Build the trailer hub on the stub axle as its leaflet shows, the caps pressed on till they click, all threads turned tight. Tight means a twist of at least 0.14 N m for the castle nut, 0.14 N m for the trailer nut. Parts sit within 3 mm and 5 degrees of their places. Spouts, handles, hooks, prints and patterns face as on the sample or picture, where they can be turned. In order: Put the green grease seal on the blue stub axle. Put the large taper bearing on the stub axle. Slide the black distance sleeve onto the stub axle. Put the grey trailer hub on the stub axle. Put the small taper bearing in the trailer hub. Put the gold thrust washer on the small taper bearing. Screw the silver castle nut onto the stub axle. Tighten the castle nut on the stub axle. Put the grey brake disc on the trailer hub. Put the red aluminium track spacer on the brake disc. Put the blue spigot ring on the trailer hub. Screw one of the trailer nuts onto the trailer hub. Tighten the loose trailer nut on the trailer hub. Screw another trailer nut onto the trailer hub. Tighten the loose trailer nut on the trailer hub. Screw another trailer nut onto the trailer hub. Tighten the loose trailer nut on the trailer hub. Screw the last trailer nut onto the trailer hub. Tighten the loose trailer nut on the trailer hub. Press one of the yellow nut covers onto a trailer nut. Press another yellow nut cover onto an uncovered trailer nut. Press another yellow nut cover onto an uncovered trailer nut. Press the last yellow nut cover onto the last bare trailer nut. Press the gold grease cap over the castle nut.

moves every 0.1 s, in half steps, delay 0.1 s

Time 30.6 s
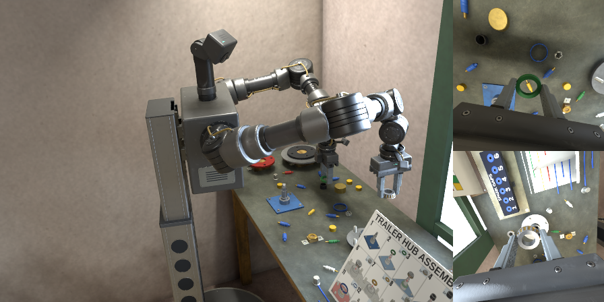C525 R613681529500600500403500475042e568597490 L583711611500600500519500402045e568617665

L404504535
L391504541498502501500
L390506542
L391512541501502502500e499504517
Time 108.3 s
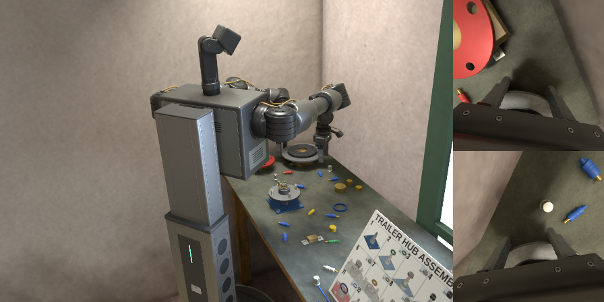C525 R600734703502600499453500412070e598639647 L553734727498600501546500589070e499643710

R475436494503500503500 L520436471497502495500
R480446479503502503500 L527446458497504495500
R485454455504504506500 L535452440497506495500e514460490
R493454439504506506500e559460435 L544452424497508495500e520452477
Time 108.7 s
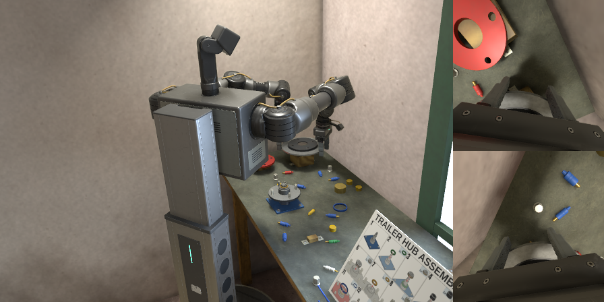C525 R600724698502600498451500413070e602632644 L554724724498600501548500588070e498636711

R492456430504508506500e551452435 L544454418497510495500e524458472
R489460433503508503500 L539460420497510495500
R485468451503506505500 L533466431
R484474472 L528474446496504494500
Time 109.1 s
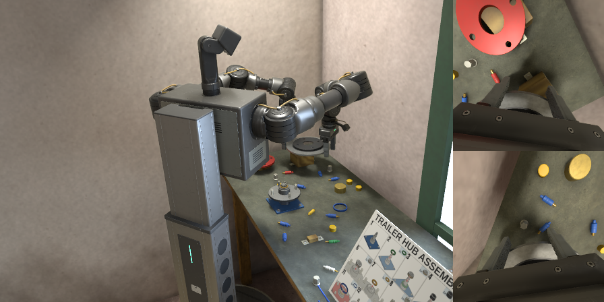C525 R603718682502600499445500417070e613624630 L558718711497600501554500584070e501629707

R482480492 L524482466
L520488477
L518488483498500493500
hold
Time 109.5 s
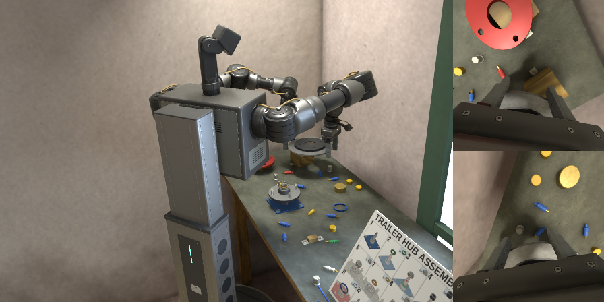C525 R604716678502600498444500417070e617623625 L560716708497600501556501583070e503628706

hold
hold
hold
hold
B499500500
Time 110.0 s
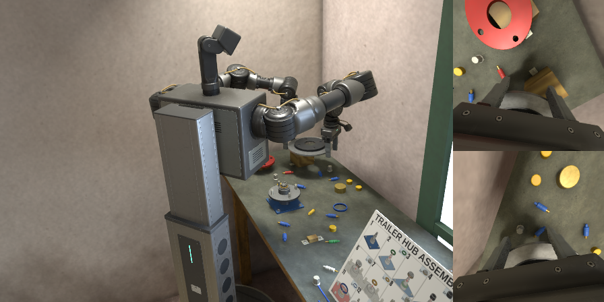C525 R604716678502600499444500417070e617623625 L560716708498600501556500583070e503628706

B497500501
B495500501
B494500501
B493500501
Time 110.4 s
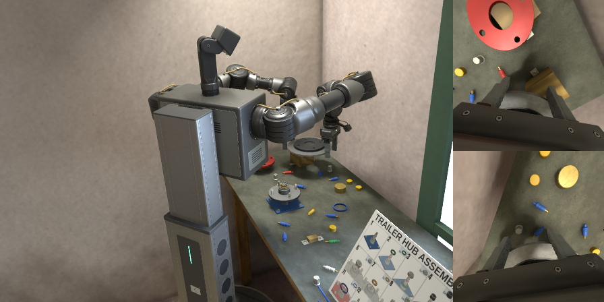C525 R603716677502600499444500417070e616623624 L559716707498600501555500583070e502628705

B491500501
B490500501
B490500502
B490500502
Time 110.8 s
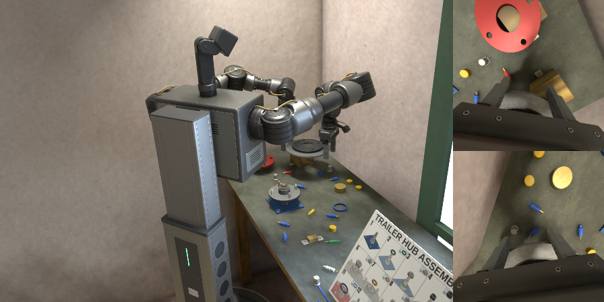C525 R600716675502600499444500417070e614623622 L556716704498600501555500583070e500628702

B490500502
B490500501
B490500501
B490500502
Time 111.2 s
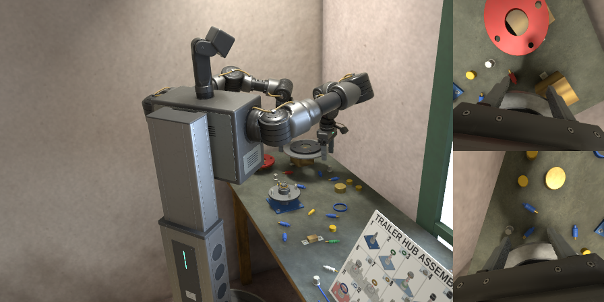C525 R597716672502600499445500417070e612623619 L553716701498600501555500584070e497628698

B491500502
B493500501
B494500501
B496500501
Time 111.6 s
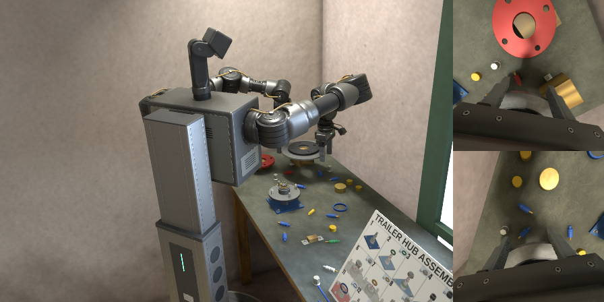C525 R595716669502600499445500416070e609623616 L551716698498600501554500584070e494628695

B497500501
hold
hold
B498500500
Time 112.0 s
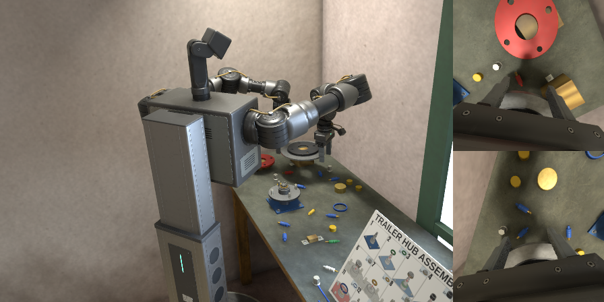C525 R594716668502600499445500416070e609623616 L550716697498600501554500584070e493628694

B496500500
B495500500
B494500501
B492500501
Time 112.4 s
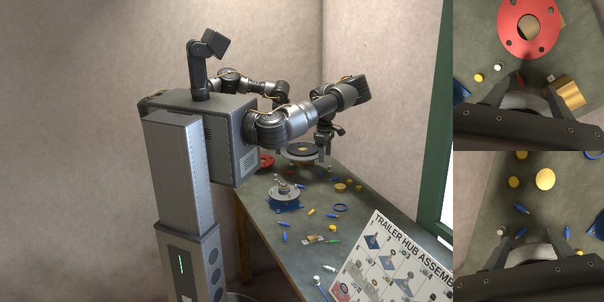C525 R594716667502600499445500416070e608623615 L549716696498600501554500584070e492628693

B491500502
B490500502
B490500502
B490500502
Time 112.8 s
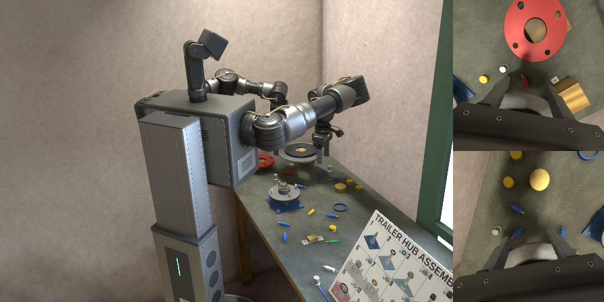C525 R591716665502600499446500416070e606623612 L546716693498600501554500584070e490628690

B490500502
B490500502
B490500501
B491500501
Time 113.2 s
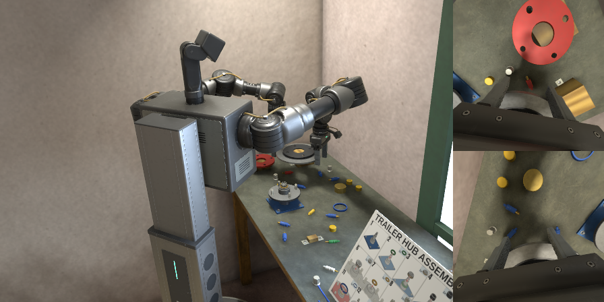C525 R588716662502600499446500416070e603623609 L544716690498600501553500585070e487628687

B493500501
B494500501
B495500501
hold
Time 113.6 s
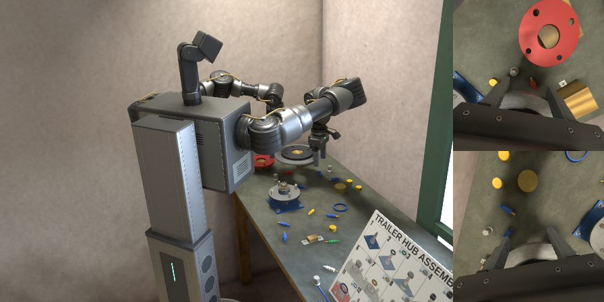C525 R586716659502600499446500416070e601623607 L542716687498600501553500585070e485628684

hold
B498500500
B496500500
B493500501
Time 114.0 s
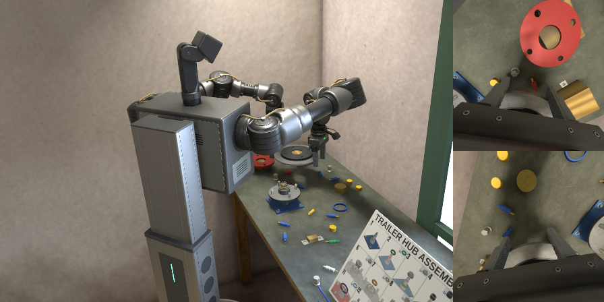C525 R586716659502600499446500416070e601623606 L541716687498600501553501585070e484628683

B492500501
B492500502
B493500501
hold
